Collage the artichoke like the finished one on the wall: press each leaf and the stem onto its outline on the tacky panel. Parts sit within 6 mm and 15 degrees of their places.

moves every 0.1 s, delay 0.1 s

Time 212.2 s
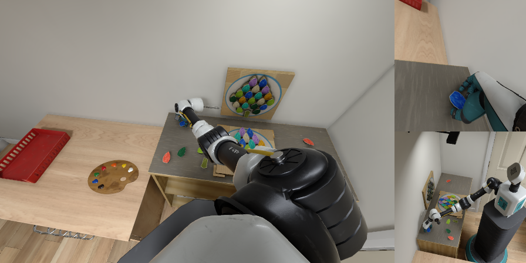C552 R474681407501600498432502573028t515517624i515576626m506544574r490541566l479539559e511607319 E460552

Rt500505500i500494500
Rt500505500i500493500
Rt500504500
Ri500496499r500500499
Rt501504499i501494498m500500498r500500497l500501498
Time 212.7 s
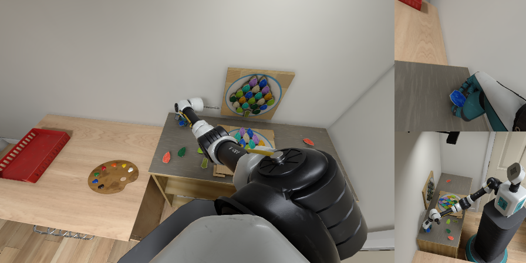C552 R474681407501600498432502573020t515523625i515572626m507544574r490541566l479539559e511607319 E460552

Rm500500497l500500497
R501494498t501506499i501493499m500500497r500500497
R501485498t500506499m500500497r500500497l500500498
R504472498m500500497l500501498
R511460496501498500500m500500497r500501498
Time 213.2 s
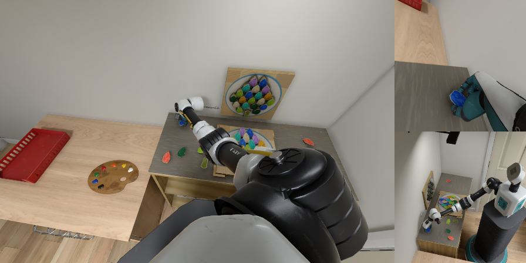C552 R475677407502600498432503573018t515524624i515570625m507544569r490541562l479539556e514609317 E460552

R525460493501496500500
R541468490501494501500
R551480488500492501500
R555488488500490501500
R548493489500491501500
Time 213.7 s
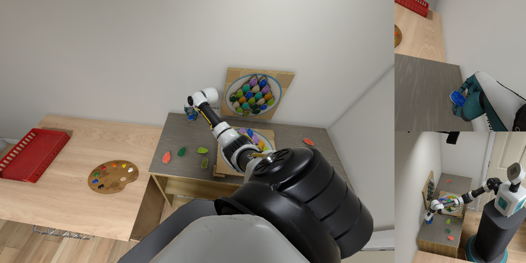C552 R493664403501600500424501565017t515524624i515569625m507544567r490541561l478540555e538613313 E460552

R536496492500494501500
R520497494500497501500
R508498497
hold
hold
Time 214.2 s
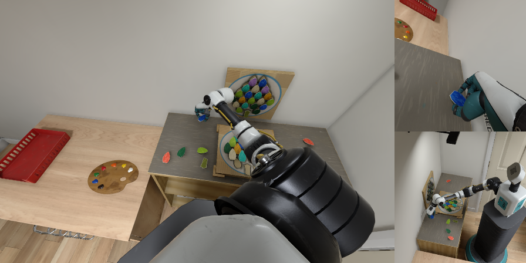C552 R503664401500600500421500561016t515525624i515569625m507544567r490541561l478540555e549611312 E460552

B499500499
B491503492
B477508481
B463513469
B454515462
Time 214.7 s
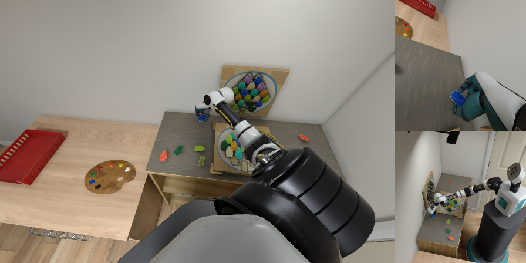C552 R504664399500600499421501561016t515525624i515569625m507544567r490541561l478540555e552611308 E460552

B454515462
B462513469
B477508481
hold
hold
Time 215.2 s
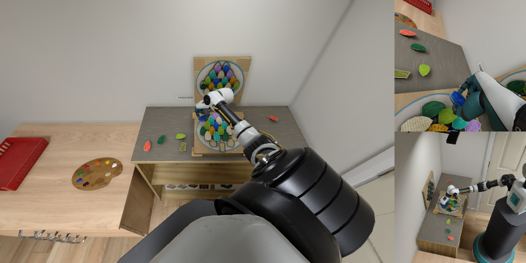C551 R502663403500600500421499561016t515525624i515568625m507544567r490541561l478540555e546611317 E460552

hold
hold
hold
hold
hold
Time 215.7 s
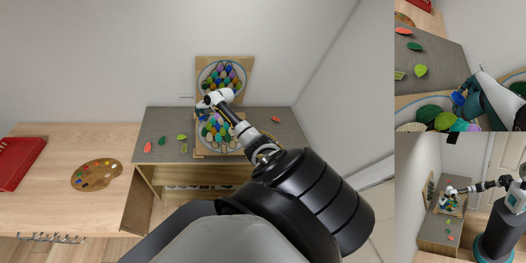C552 R503664401500600500421500561016t515525624i516568625m507544567r490541561l478540555e550611312 E460552

hold
hold
hold
hold
R507498494500496500500
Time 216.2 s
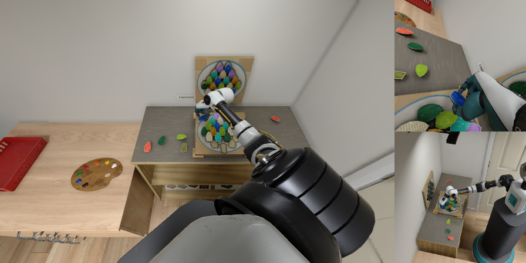C552 R503664401500600500421500561015t515525624i516568625m507544567r490541561l478540555e549611312 E460552

R517498489500490500500
R534499481500481499500
R547500474500474499500
R556500469500469499500
R559500467499467500500t502504499r500500499l500500499
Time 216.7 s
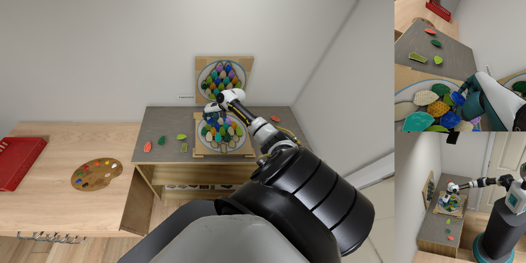C552 R520665392502600500406502533015t515525624i516568625m507544567r490541561l478540555e567602312 E460552

R560501467499466500500
R559502468499466500500
R553505471500470499500
R544507475500475499500
R528507483499484500500t499503500
